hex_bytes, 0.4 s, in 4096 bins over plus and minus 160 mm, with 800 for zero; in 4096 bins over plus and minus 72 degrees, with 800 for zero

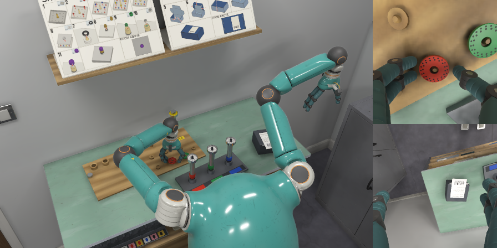R 568 970 1204, 0 100 0, -97 0 -26, 126, tips 0 -75 146, 12 74 147, -12 74 147. L -82 1348 1234, 0 100 0, 99 0 -14, 50, tips 0 34 146, 12 -33 146, -12 -33 147. Base. Camera 1376, -1 67 74, 100 1 0

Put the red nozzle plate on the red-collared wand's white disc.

800800800800800800000800800800800800800800800800800800800800800800BED80079C801800851800800850800800800800
